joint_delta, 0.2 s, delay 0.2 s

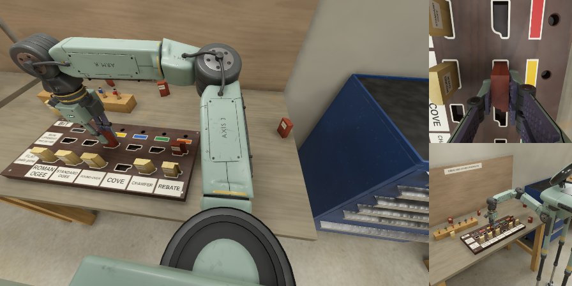R joints -4 109 -84 97 -69 93 11, 515 414 78, -2 0 -100, 100 2 -2, 18. Torso joints 607. Base. Head 9 52. Camera 231 11 471, 61 9 -78, 15 -99 0

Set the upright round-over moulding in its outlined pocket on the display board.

R501494494506493493503482 B500500500
